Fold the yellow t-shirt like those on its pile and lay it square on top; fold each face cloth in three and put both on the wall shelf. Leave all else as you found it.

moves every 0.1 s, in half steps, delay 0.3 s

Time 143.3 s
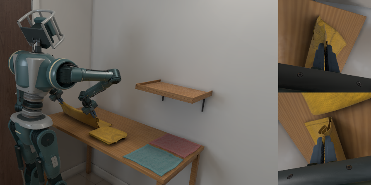C514 R429661668534583544440555442004e464570618 L345661735538579548549439562004e303642641

R475536466494496502500 L475534469498500501500
R475534466494496502500 L476536468497500502500
R475534466494496502500 L476536468
R476534468494496502500 L476536468
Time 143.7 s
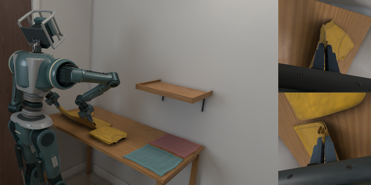C514 R424669662532585541441552438004e463576620 L340669728537580547550440563004e297641632

R475534469494494502500 L476536468498498501500
R476532471 L477532469
R481528474496496501500 L478528474498500501500
R485522479496498501500 L482522479e476492485
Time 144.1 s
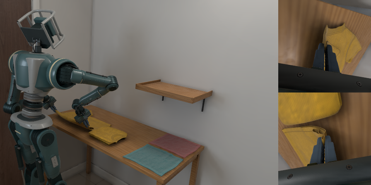C514 R418676655530587539442549435004e460582621 L334676722537581546550441563004e294639624

R487518482496498501500 L487520482498500501500e473492490
R490514487497498500500 L490514487498500501500
R493510490 L493510490
hold
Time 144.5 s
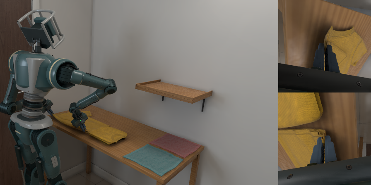C514 R414682649528589537444546431004e458588622 L330682716536581546550442564004e290637619

R499502498
hold
hold
hold
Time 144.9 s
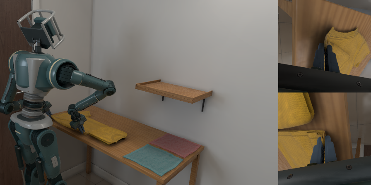C514 R412684647528589536444546431004e457590622 L328684714535582545551443564004e287636617

R500496500500500500512 L500498500500500500512
R500494500500500500527 L500494500500500500527
R500492500 L499492498
R499492498500500500519 L498492497500500500516
R499494498 L498494497
R499494498498500501500 L498492497
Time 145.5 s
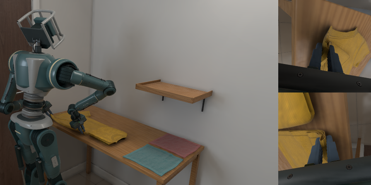C514 R412684647528589536444546431015e457590622 L328684714536582545551442564018e288636617

R496488495497498502500 L495488494
R493480490494498505500 L492482489498500501500
R490474487490502507500 L489476486495500504500
R493468490490508510500 L489470486490500507500
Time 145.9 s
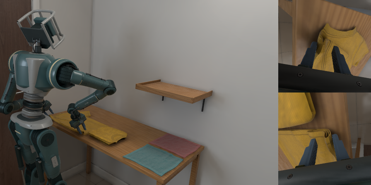C514 R412682647528589536444545430034e457589622 L328682713536582545551442564034e287635617

R494462495492512513500 L493464490487502510500
R497460500492516513500 L498460497486500511500
R502470509496522511500 L502472506489500508500
R506484515499528508500 L508486514494498505500
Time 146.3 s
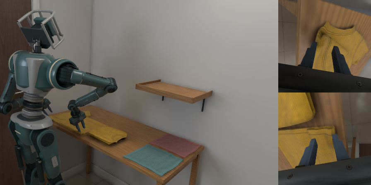C514 R410676645523593529439537429034e460582621 L326676710533585541553447567034e286635617

R506492518502530509500 L512494519495498504500
R506492518503530508500 L513494520495498504500
R506492518502530506500 L513492520495498504500
R505492521500530507500 L513494518494498502500
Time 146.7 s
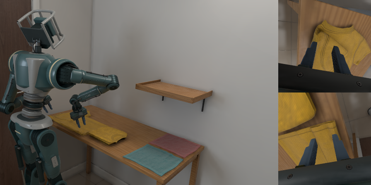C514 R411671646520595524427531438034e462579619 L326671711528589536555454570034e287637622

R505494521500530507500 L513494518494498502500
R505494521503530508500 L513494520495498504500
R506494518502528506500 L512494519
R506494518500528507500 L512494519497498502500
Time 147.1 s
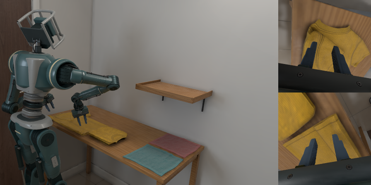C514 R412669650520596521414527456034e463580617 L329670715526591533555458573034e290640629

R504494519500530507500 L512496519495498504500
R504494519502530509500 L513496520495498504500
R504494519503530508500 L514496519495498504500
R505494521502530506500 L513496518494498502500
